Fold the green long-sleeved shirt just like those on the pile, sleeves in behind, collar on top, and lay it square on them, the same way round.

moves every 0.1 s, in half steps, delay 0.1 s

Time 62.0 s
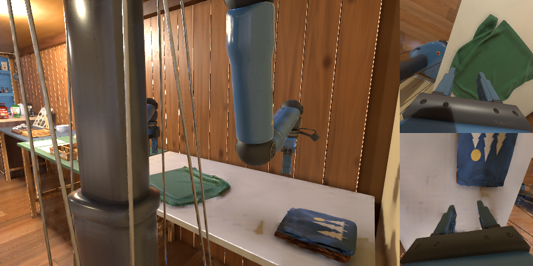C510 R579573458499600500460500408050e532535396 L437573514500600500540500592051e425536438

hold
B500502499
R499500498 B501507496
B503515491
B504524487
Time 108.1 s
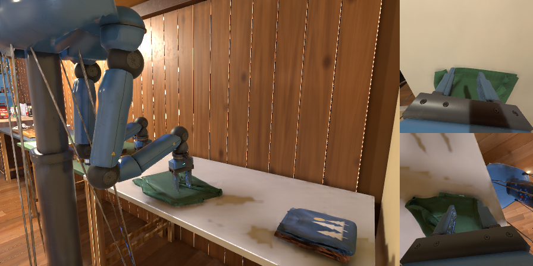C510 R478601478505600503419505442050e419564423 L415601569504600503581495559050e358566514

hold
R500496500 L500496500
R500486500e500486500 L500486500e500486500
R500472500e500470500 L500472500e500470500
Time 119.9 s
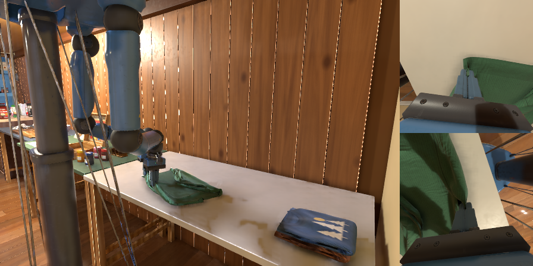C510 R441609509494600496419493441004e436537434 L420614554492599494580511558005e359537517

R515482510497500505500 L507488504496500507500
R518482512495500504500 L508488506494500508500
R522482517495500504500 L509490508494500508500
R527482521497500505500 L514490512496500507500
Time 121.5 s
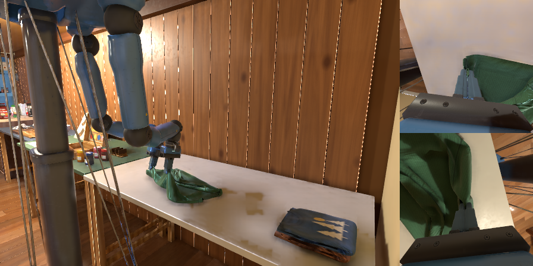C510 R454599520483598487421479442004e440536451 L426608559475595482577531556005e375536527

hold
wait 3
R503500502498500503500 L502500501497500505500
R507500504497500505500 L502500501494500508500
R513500509497500505500 L504500505493500510500
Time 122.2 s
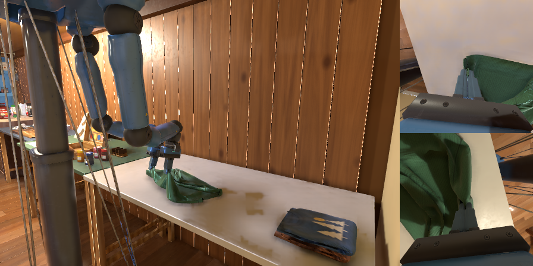C510 R454599520482598487421478442004e440536452 L426609559474595481577532556005e376536528

R517502514496500507500 L507500507493500510500
R522504517496500507500 L512500508494500508500
R527504518497500505500 L513502509494500508500
R525504517497500505500 L512502508493500510500
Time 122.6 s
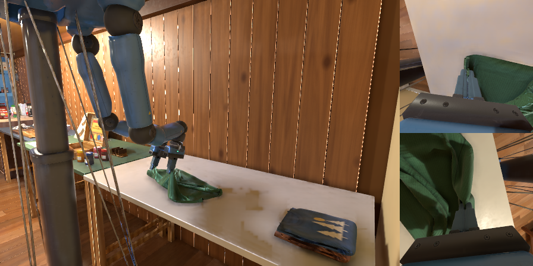C510 R458600522478596484422472443004e443535458 L428609560468592476574540554005e382535532

R524504518497502505500 L512502508493500510500
R522506517496500507500 L512502508494500508500
R522506514496500507500 L509502508494500508500
R520508513 L507504507494500508500
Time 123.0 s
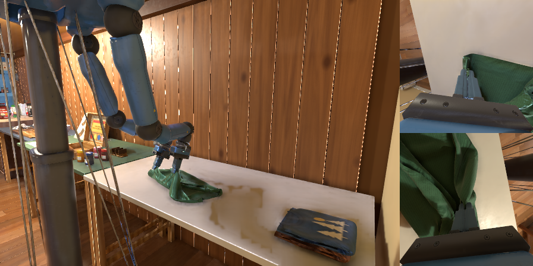C510 R463601526474595482423468444004e448532465 L430609562462588473571547552005e390532537

R517510514498500503500 L508506506494500508500
R518514512498500503500 L508508506496500507500
R518516512498500503500 L508508506494500506500
R517518511498500503500 L507510504493500507500
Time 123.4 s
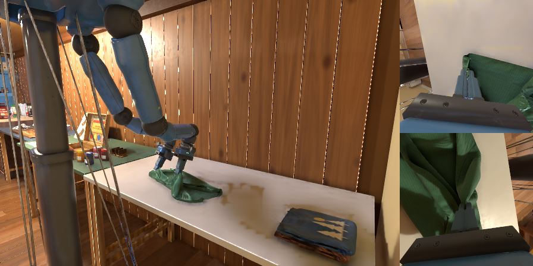C510 R468604529470593479425464445004e452530472 L432611563456584469568554550005e397529542

R515518513498500503500 L507510504494500508500
R514516512498500503500 L507508504496500507500
R513514509498500503500 L505508503496500507500
R508510506498500503500 L503506502496500507500
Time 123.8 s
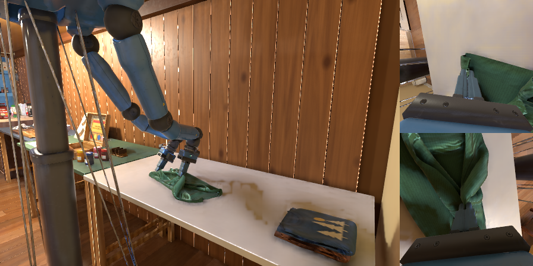C510 R471608532468592477426460446004e456526479 L434613564452580465565560547005e406523548

R503506502498500503500 L502500501496500507500e560442540
L498498499e542456528
L498498499499500502500e515484510
Le502498501
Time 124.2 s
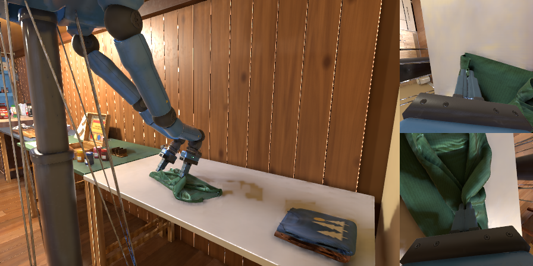C510 R473609533466591476427458447004e459523483 L434614565448577463562564545005e417513555

L498498499
hold
R500500500
hold
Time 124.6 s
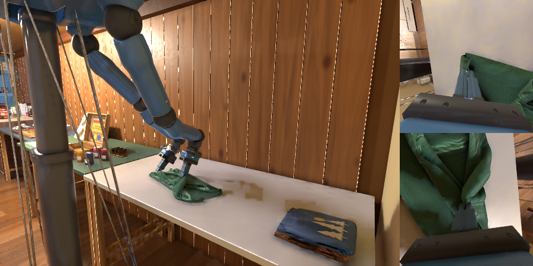C510 R472609533466591476427458447004e459523482 L434614565448577462562564545005e417513555

hold
R500500500 L502500501501500498500
R500504500 L503502502503500495500
R502506501 L502502501504500493500
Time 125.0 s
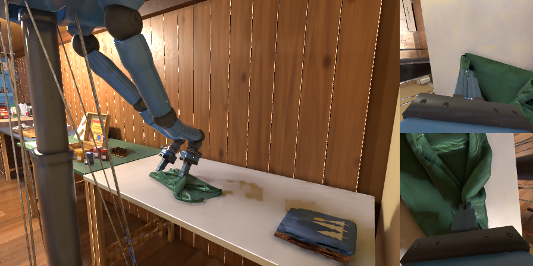C510 R473610533466591476427458447004e459523483 L435614565448577463562564546005e416514555

R502508501498500499500 L503502502504500493500
R502510501 L505502503503500495500
R501510503 L507504504503500495500
R502508501 L507504504504500493500
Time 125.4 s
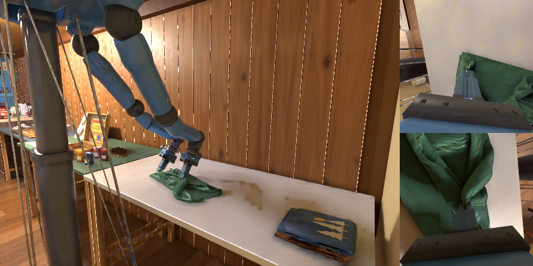C510 R473611533466591475426458447004e460521485 L435615566452581465565559548005e410520550

R502506501499500502510 L505502503504500493500
R500502500500500500505
hold
hold
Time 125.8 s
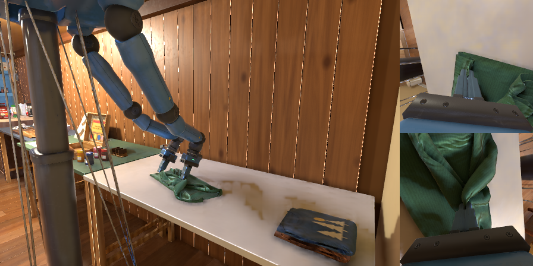C510 R473613534466591475427458447007e461520487 L437615566456584468568555549005e407522548

L500500500
hold
R502500501500500500509
hold
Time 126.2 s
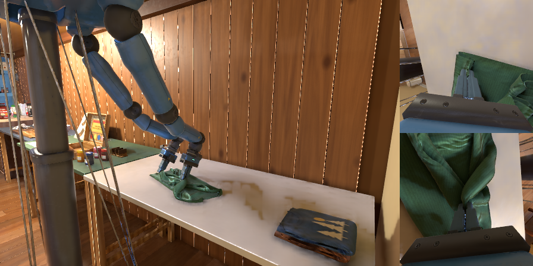C510 R473613533466591475426458447008e461520487 L436615566456584468568555549005e407522548

hold
hold
R498498499500500500508
hold
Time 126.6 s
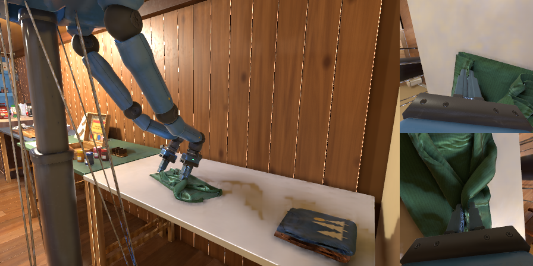C510 R473613534466591475426458447017e461520487 L436615566456584468568555549005e407522548

R500500500
R502500501
R503498502
R508494506
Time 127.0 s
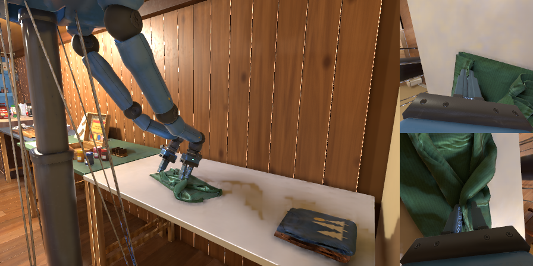C510 R473613534466591475426458447025e461520487 L436615566456584468568555549005e407522548

R512490511501500498500
R517486514502500497500
R520482516503500495500
R520480513503500495500
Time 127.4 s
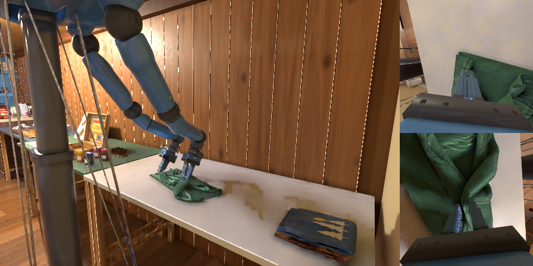C510 R475611535467591475426459447025e462518488 L436615566456584468568555549005e407522548

R516480508503500495504
R510476499504500493500
R507472490507500490507
R503470481509500489500
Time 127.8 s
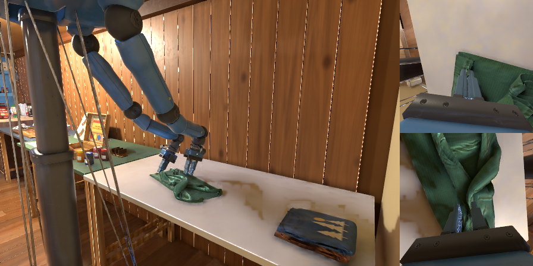C510 R480606538471593478424464445025e461520485 L436615566456583467568555549005e407522548

R501468474509500489504
R500474471509500487500
R500482468508500488500
R497490462507500490500
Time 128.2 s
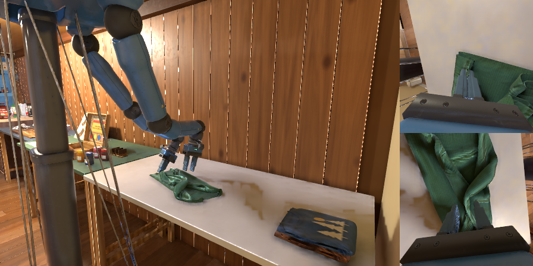C510 R480600533480597485421475443035e454529472 L436615566456584468568555549005e407522548

R491496456506500492505
R485500447504498493500
R482500437504498493500
R479500431506500492500
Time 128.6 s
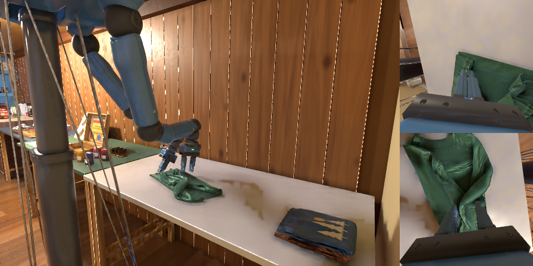C510 R479598523487599490420483442040e447534459 L436615566456583467568555549005e407522548

R476500428506500492505
R476502428504500493500
R476502431504500493500
R478500439504500493500
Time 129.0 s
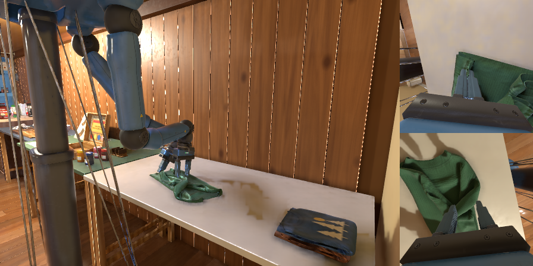C510 R474598507492600494420491441045e438537442 L436615566456584468568555549005e407522548

R481500449504500493505
R487500462504500493500
R492500476504500493500
R496500488503500495500
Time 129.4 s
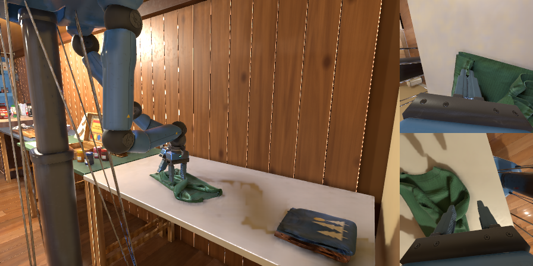C510 R470598496498600498419497441050e430536428 L436615566456584468568555549005e407522548

hold
hold
hold
hold
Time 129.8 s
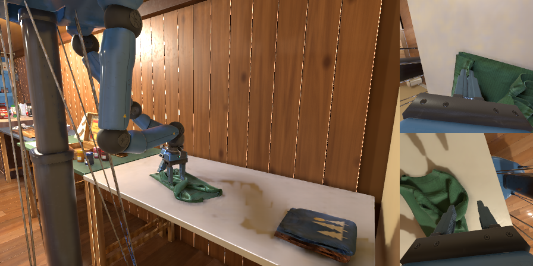C510 R469598494500600500419500441050e428535426 L436615566456584468568555549005e407522548

R500504500500502500500
R500510500500504500497
R498518499500504500500
R498524499500504500500
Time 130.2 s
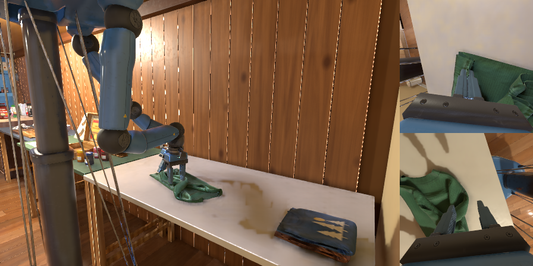C510 R469599494500600500418500442050e428535426 L436615566456584468568555549005e407522548

R499530497500504500500
R498534496500504500500
R497536498500504500500
R498538499500504500500
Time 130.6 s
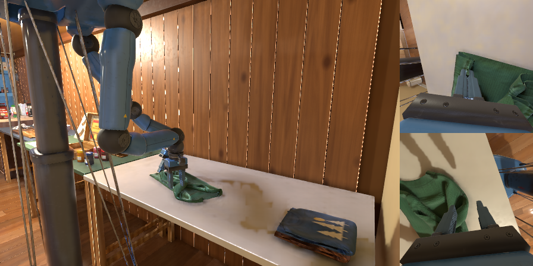C510 R469606494500600500417500445047e428535426 L436615566456584468568555549005e407522548

R499536497500504500500
R499534497500504500497
R498530499500504500500
R498526499500504500500
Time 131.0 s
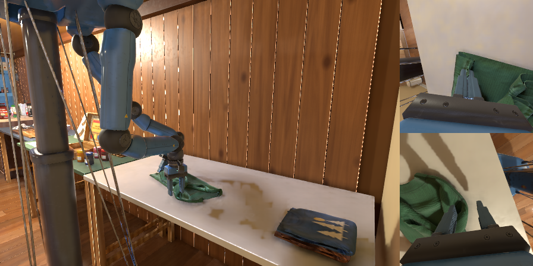C510 R469613493500600499415499447047e429536427 L436615566456584468568555549005e407522548

R498520499501504498500
R498512499
R499504497500502500500
hold
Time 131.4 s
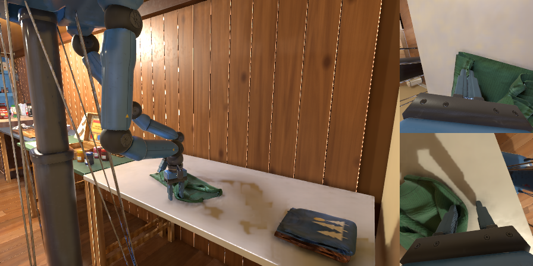C510 R468619493500600500414500450044e429536428 L436615566456584468568555549005e407522548

R500500500
R500500500500500500493
R500500500
hold
hold
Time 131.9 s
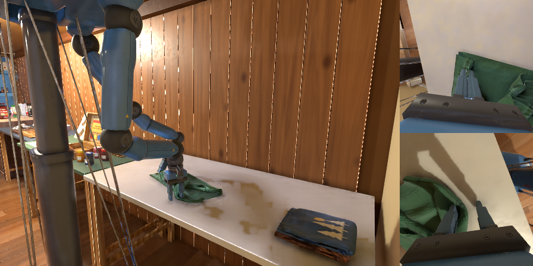C510 R468619493500600500413500450038e429536428 L436615566456584468568555549005e407522548

R502500501500500500494
hold
R503498502500500500494
R505498503
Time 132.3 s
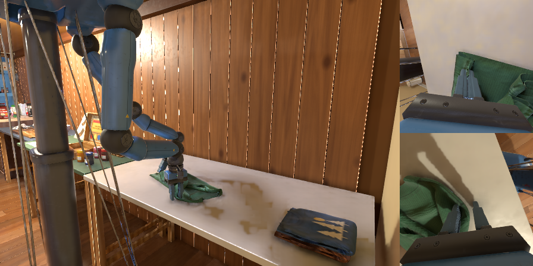C510 R469619493500600500413500450031e429536428 L436615566456584468568555549005e407522548

R505500503500500500494
R505500503
R505500503500500500493
R505500503
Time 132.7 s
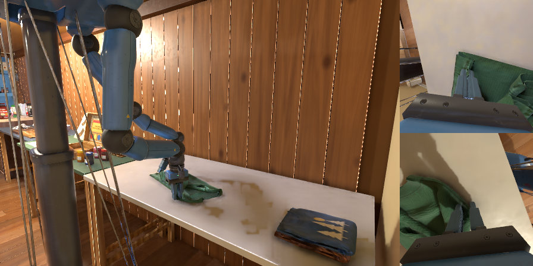C510 R470619494500600499413500450019e430536429 L436615566456584468568555549005e407522548

R505498503500500500496
R505498503
R503500502500500500497
R502500501
